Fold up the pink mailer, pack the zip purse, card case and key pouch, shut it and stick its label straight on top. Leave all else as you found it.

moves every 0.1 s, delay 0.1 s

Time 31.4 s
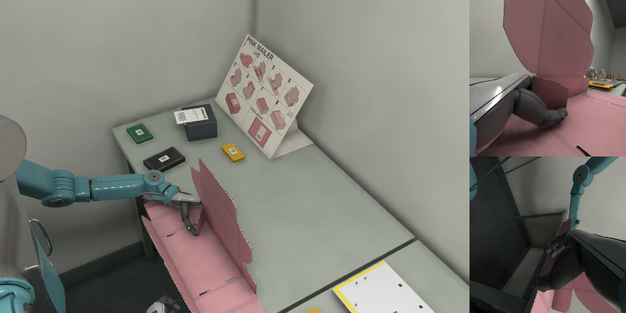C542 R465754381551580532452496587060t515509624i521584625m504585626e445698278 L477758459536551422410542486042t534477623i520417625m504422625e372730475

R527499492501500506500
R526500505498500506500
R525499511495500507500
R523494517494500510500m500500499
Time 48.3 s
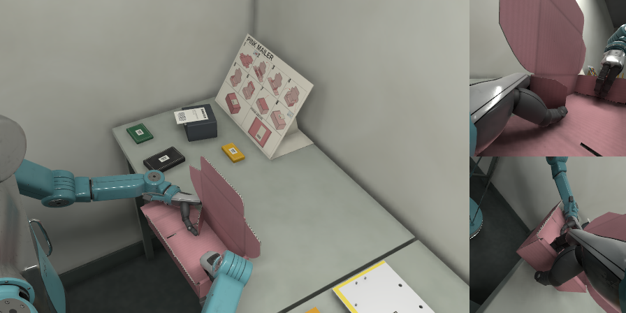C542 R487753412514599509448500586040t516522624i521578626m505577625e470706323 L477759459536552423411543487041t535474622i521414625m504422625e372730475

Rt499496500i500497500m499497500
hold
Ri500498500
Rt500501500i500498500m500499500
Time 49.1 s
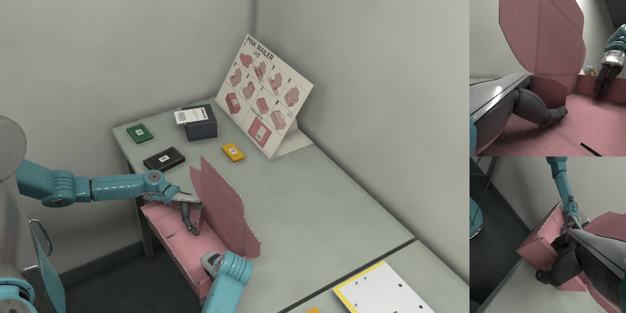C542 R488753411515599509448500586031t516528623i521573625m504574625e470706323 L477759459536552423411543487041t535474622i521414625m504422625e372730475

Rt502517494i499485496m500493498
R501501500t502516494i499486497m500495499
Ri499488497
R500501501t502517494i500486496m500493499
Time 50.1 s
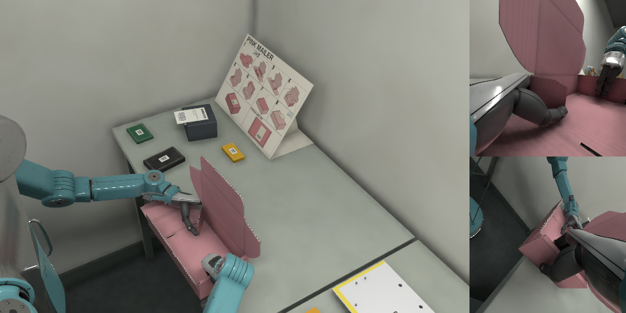C542 R488753410515598509449500586008t516540621i521562624m504563624e469706322 L477759459536552423411543487041t535474622i521414625m504422625e372730475

R501504500
hold
hold
hold
hold
R502504500
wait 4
Rm500491496
hold
hold
R501504500t502516493i499486495m500492497
Rt501511496i500490496m500494498
R501505501t501507498i500492497m501496498
R501506502t501509497i500491497m501495498
R500506501t502519492i499485495m501492497
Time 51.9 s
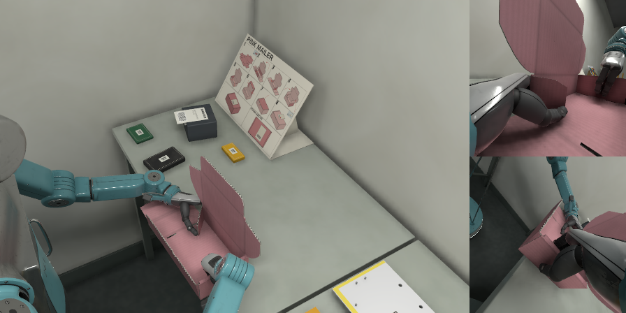C542 R488753410515598509448499586008t516539622i521562624m504563624e469706322 L477759459536552423411543487041t535474622i521413625m504422625e372730475

R500506501t502521491m500492497
Rt503522490i499485494m500492497
Rt503523490m500492497
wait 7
R501501501500500500500
hold
hold
hold
R501501501
hold
hold
hold
Rt502516494i500490497m500494498
R500504501t501505498i500497499m500498499
R500506501499500500500t500499500i500501500m500501500
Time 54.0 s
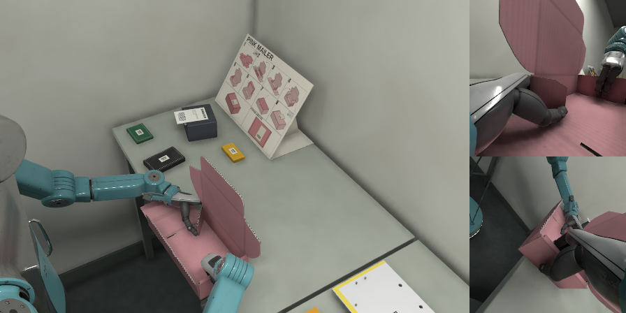C542 R488753410515598510448499586007t516539622i521561624m504562624e469706322 L477759459536552423411543487041t535474622i521413625m504422625e372730475

Rt500499500i500501500
Rt500499500i500502500m500502500
Rt500498500i500502500m500503500
Rt500492500i500506500m500506500
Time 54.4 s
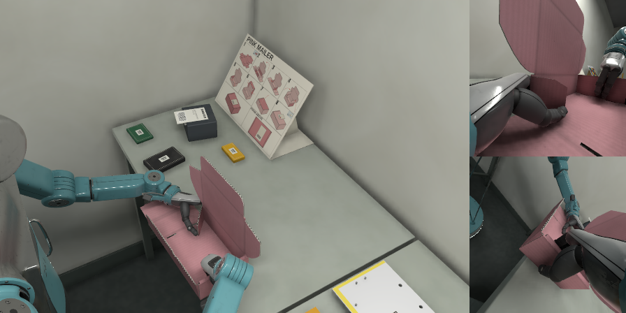C542 R488754411515598509448500586012t515537623i521563625m504563624e469706322 L477759459536552423411543487041t535474622i521413625m504422625e372730475

Rt500488501i500507500m500507501
Ri500508500m500507501
Rt500494501m500505501
R501501501t500498501i500504501m500503501
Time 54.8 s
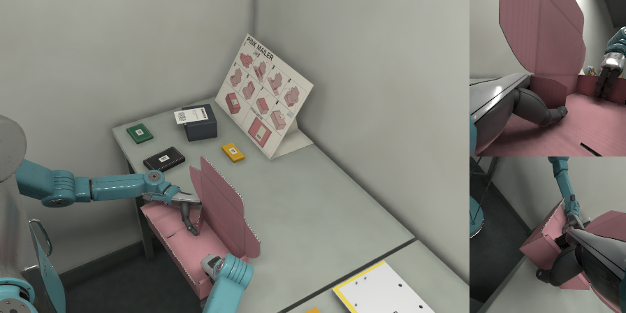C542 R488754411515598509448500586032t515525624i521572625m504572625e469706322 L477759459536552423411543487041t535474622i521413625m504422625e372730475

R501500501
R501498501i500500501
R501493501501500502500i500497500
R502484501502499504500i500496500m501498500
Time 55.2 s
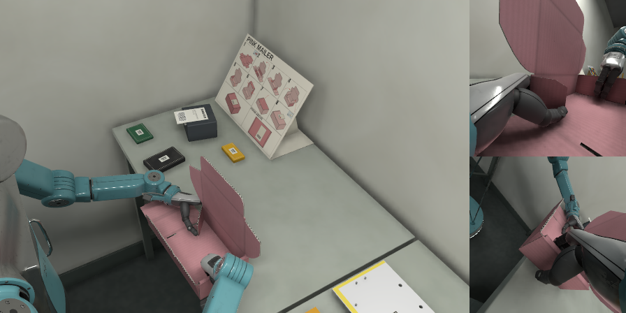C542 R488754411514599509448500586036t515524624i521575626m504575626e469706322 L477759459536552423411543487041t535474622i521413625m504422625e372730475

R502470500504498507500
R504462498505498509500i500496500m500497500
R508468493504498507500i500497499m500497500
R512481490502498505500i500497499m499496500
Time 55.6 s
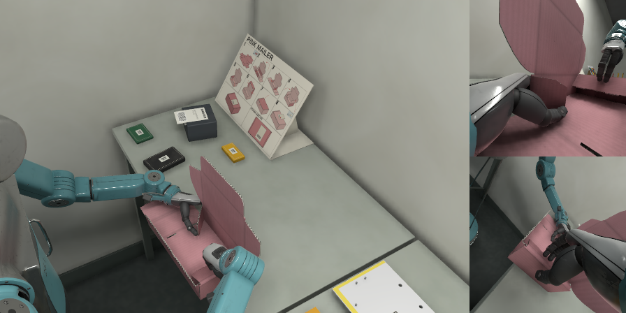C542 R488742411506599515447491584033t515524624i521573626m505573626e471703322 L477759459536552423411543487041t535474622i521413625m504422625e372730475

R510498491501499503500i500499500
R506510495
R503514499i500499500
R502518500
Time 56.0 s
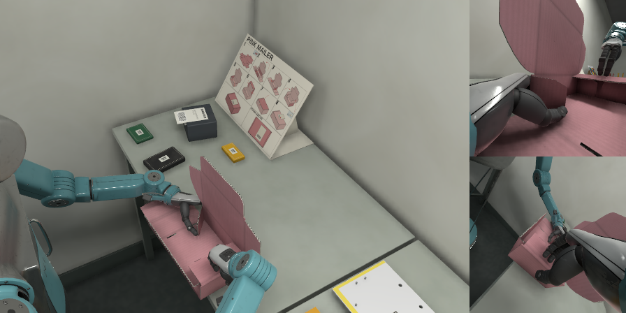C542 R491738407501598518446485583031t515524624i521571625m504569626e471702320 L477759459536552423411543487041t535474622i521413625m504422625e372730475

R502521500i500498500
R502522499
Ri500498501m501501501
hold
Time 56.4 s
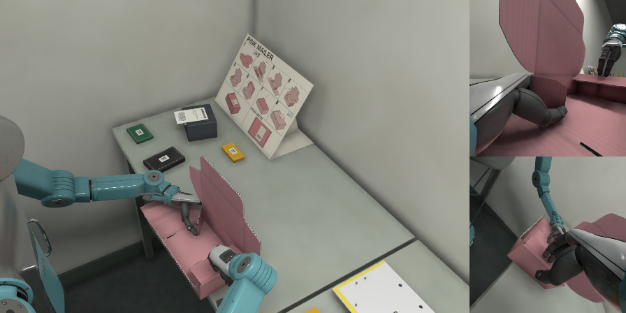C542 R491739407500598521446482582030t515524624i521570625m504568625e471703320 L476759459537552423411543486041t535473622i521413625m504422625e373730475

hold
Rm500502501
Rt500497500i499501501m500505501
R502517498t500491500i499508501m500512501
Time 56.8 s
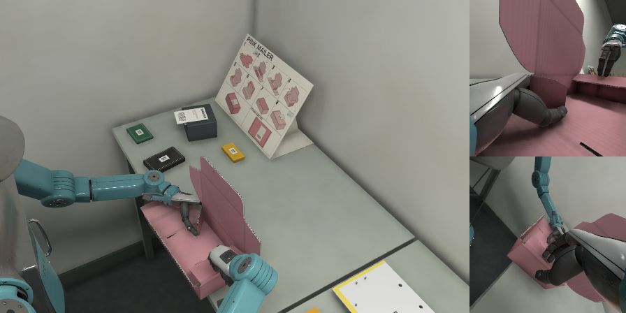C542 R491739407499598521446482582030t515524624i522570625m504569625e471703320 L476759459536552423411543487041t535473622i521413625m504422625e373730475

R502513499t500486500i499516501m500516500
R500507501498501498500t500488500i499517501
R497500503502501499500i500513500m500505500
R494497506508502501500i500507499m500501500
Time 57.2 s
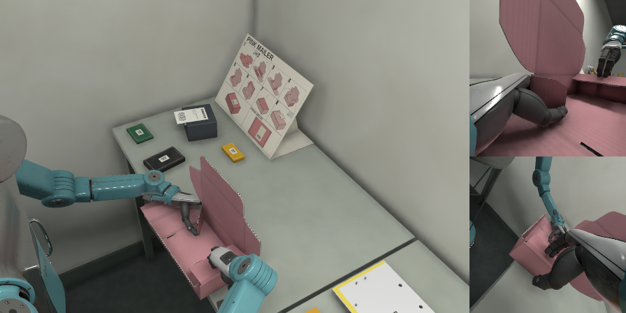C542 R491740407500598519447483583056t515513625i520585626m504584625e471703320 L477759459536552423410543487041t535473622i521413625m504422625e372730475

R491501508512503503500i501500499
R491509509508503501500i501495500
R494515509502502498500t500501500i501499500m500498500
R496520507494501495500i500495500
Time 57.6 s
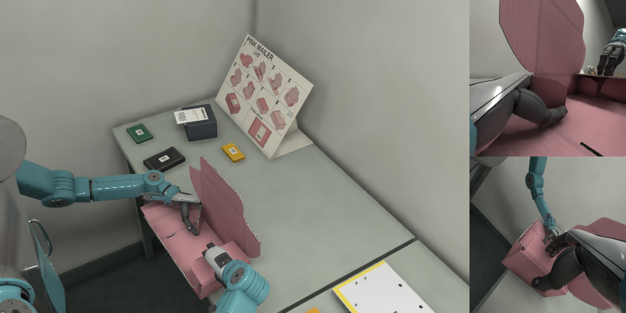C542 R488741411500595532450472582062t515510624i521588625m504584625e467707317 L477759459536552423411543487041t535473622i521413625m504422625e372730475

R499524504489501493500t500504500m500496500e504497507
R501524501488500493500t500503500m500495501
R502516501490500494500t500503500i500499500m500501500
R501514499491500495500t500505499i500498500m500499500
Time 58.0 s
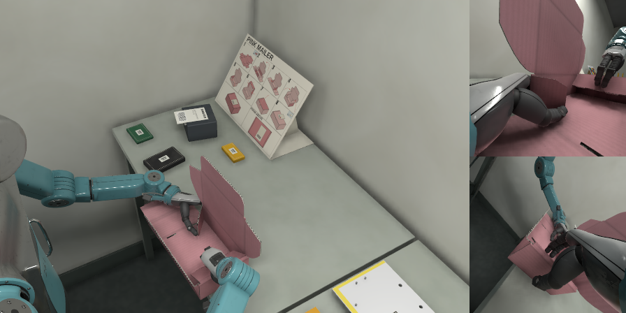C542 R487747412508597521449486585057t515513624i521585625m504584625e468707319 L477759459536552423411543487041t535473622i521413625m504422625e372730475

R502515499492500496500t500504500m500498500
R502516498493500497500m500497500
R503517497492501497500
R503518497492501497500
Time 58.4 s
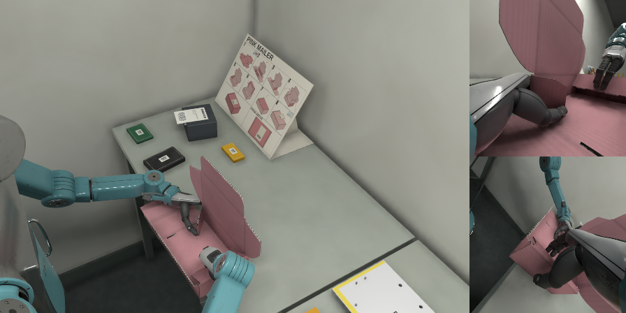C542 R487748413512598516448493585056t515516624i521587625m504587624e469706321 L476759459536552423411543486041t535473622i521413625m504422625e372730475

hold
R503517496494500498500
hold
hold
R504517495
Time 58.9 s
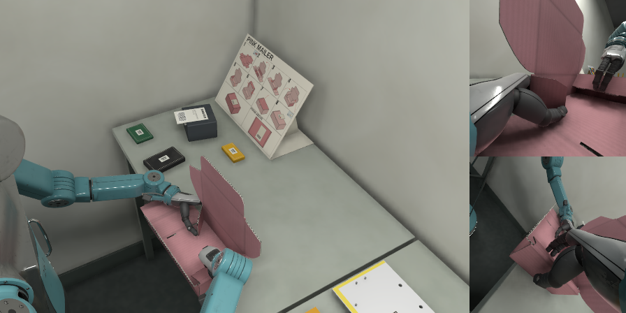C542 R487749413514598514448495585056t515517624i520587624m503588624e470705322 L476759459536552423411543486041t535473622i521413625m504422625e373730475

hold
hold
hold
hold
hold
hold
hold
hold
hold
hold
hold
hold
hold
hold
hold
hold
hold
hold
hold
hold
hold
hold
hold
hold
hold
hold
hold
hold
hold
hold
hold
hold
hold
hold
hold
hold
hold
hold
hold
hold
hold
hold
hold
hold
hold
hold
hold
hold
hold
hold
hold
hold
R504517494
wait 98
R504517494
hold
R504518494
hold
hold
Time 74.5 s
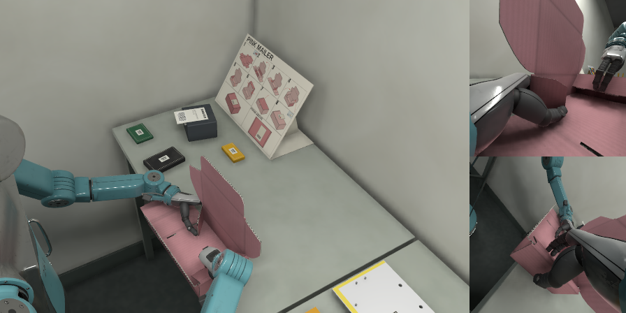C542 R487749413514598514448495585057t515517624i520589624m503589624e470706322 L476759459536552423411543486041t535473622i521413625m504422625e372730475

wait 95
R504518494
hold
R505518494
hold
hold
R504518494
hold
hold
hold
hold
hold
hold
hold
hold
hold
hold
hold
hold
hold
hold
hold
hold
hold
hold
hold
hold
hold
hold
hold
hold
hold
hold
hold
hold
hold
hold
hold
hold
hold
hold
hold
hold
hold
hold
hold
hold
hold
hold
hold
hold
hold
hold
hold
hold
hold
hold
hold
hold
hold
hold
hold
hold
hold
hold
hold
hold
hold
hold
hold
hold
hold
hold
hold
hold
hold
hold
hold
hold
hold
hold
hold
hold
hold
hold
hold
hold
hold
hold
hold
hold
hold
hold
hold
hold
hold
hold
hold
hold
hold
hold
R505518493
hold
hold
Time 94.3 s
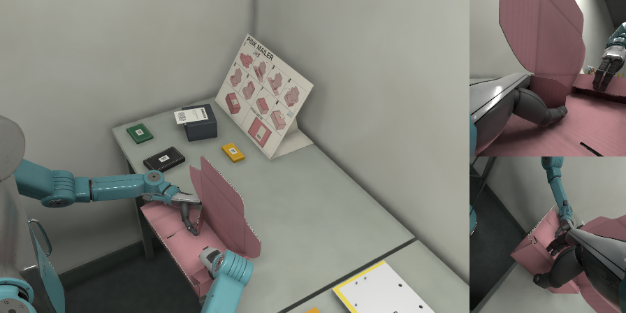C542 R487749413514598514448495585058t515517624i520589624m503590624e469706322 L476759459536552423411543486041t535473622i521413625m504422625e372730475

hold
hold
hold
hold
hold
hold
hold
hold
hold
hold
hold
hold
hold
hold
hold
hold
hold
hold
hold
hold
hold
hold
hold
hold
hold
hold
hold
hold
hold
hold
hold
hold
hold
hold
hold
hold
hold
hold
hold
hold
hold
hold
hold
hold
hold
hold
hold
hold
hold
R505519494
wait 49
R505520493
hold
hold
hold
hold
hold
hold
hold
hold
hold
